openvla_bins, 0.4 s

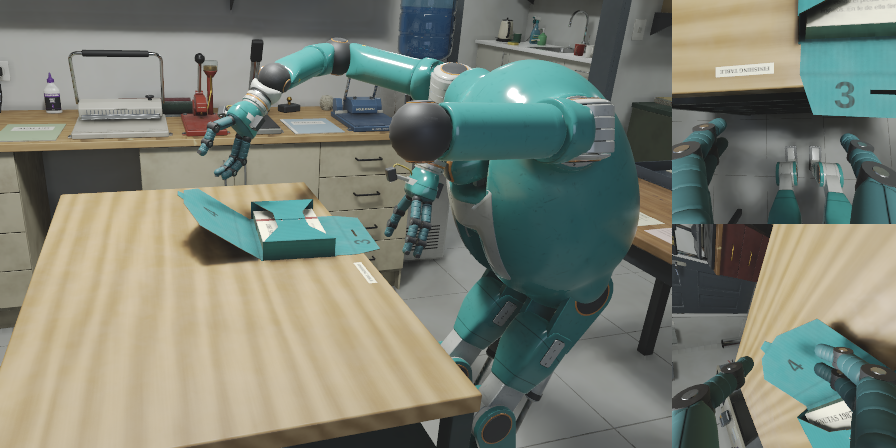R -258 -134 1261, -52 81 -28, 31 48 82, 66, tips 0 -42 146, 12 41 146, -12 41 147. L 131 30 1200, -34 93 15, -23 -24 94, 125, tips 0 72 146, 12 -70 147, -12 -71 147. Base. Camera 1335, 4 -93 -36

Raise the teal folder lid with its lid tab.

132 138 102 111 213 115 132 128 128 128 128 128 128 128 128 128 128 128 128 128 128 128 253 128 128 128 128 128 128 128 128 128 128 128 128
